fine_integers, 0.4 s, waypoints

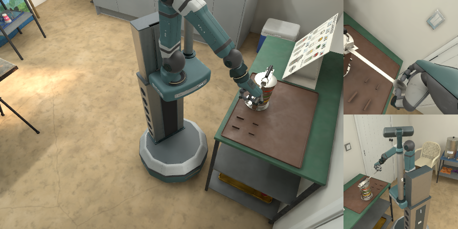R 440 159 1028, 0 -1 -100, 93 36 0, 14, tips 17 26 107, 18 66 108, 6 45 63. Base. Camera 844 -477 1841, -53 30 -79, 54 84 -4
43976,15881,102801,17699,25869,-59,1377,1709,2635,10707,1756,6569,10798,600,4455,6301,0,0,0

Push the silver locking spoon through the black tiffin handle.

43844,16190,102693,17739,25888,30,0,1653,2839,10574,1838,6055,10587,602,4462,6300,-1,0,0
